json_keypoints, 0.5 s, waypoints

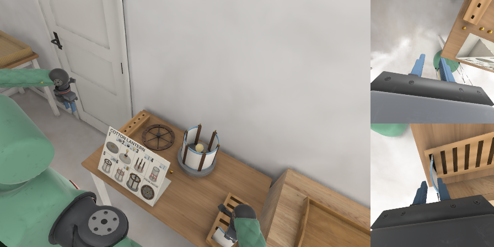R 410 -590 980, 0 0 -100, 100 -3 0, 26. L 503 454 1082, 0 0 -100, 7 -100 0, 36. Base. Camera 2 -463 1981, 63 26 -73, 49 -86 11
{"right": {"points": [410.2, -590.2, 1100.1, 387.1, -589.4, 980.1, 433.4, -590.7, 980.1]}, "left": {"points": [503.2, 454.2, 1202.0, 504.9, 426.3, 1082.0, 501.1, 482.2, 1082.1]}, "base": [0.0, 0.0, 0.000]}

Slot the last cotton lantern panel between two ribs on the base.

{"right": {"points": [411.4, -588.8, 1058.0, 388.2, -588.0, 938.0, 434.5, -589.2, 937.9]}, "left": {"points": [504.3, 454.2, 1201.6, 506.0, 426.1, 1081.6, 502.3, 482.0, 1081.6]}, "base": [0.3, 0.4, 0.000]}
